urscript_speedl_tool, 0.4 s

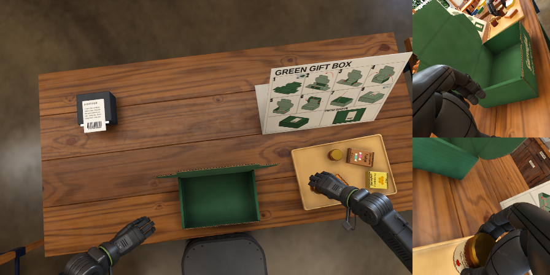R 368 985 -14, 0 100 0, -77 0 64, 35, tips 13 14 104, 18 61 105, 3 61 106, -10 54 102, -23 56 92. L -193 909 -150, 14 98 10, -80 18 -57, 52, tips 12 -7 105, 18 -72 105, 4 -72 105, -11 -72 102, -23 -74 92. Base. Camera 1851, 0 99 16, 100 0 0

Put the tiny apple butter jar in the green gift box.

speedl(in_tool([0.000, 0.001, -0.008, 0.00, 0.00, 0.00]), a=5) # right
rq_move(192) # right
set_thumb([0.000, 0.000, 0.000]) # right
set_index([0.000, 0.000, 0.000]) # right
set_middle([0.000, 0.000, 0.000]) # right
set_ring([0.000, 0.000, 0.000]) # right
set_little([0.000, 0.000, 0.000]) # right
speedl(in_tool([0.000, 0.000, 0.000, 0.00, 0.00, 0.00]), a=5) # left
rq_move(89) # left
set_thumb([0.000, 0.000, 0.000]) # left
set_index([0.000, 0.000, 0.000]) # left
set_middle([0.000, 0.000, 0.000]) # left
set_ring([0.000, 0.000, 0.000]) # left
set_little([0.000, 0.000, 0.000]) # left
set_base([0.000, 0.000, 0.000])
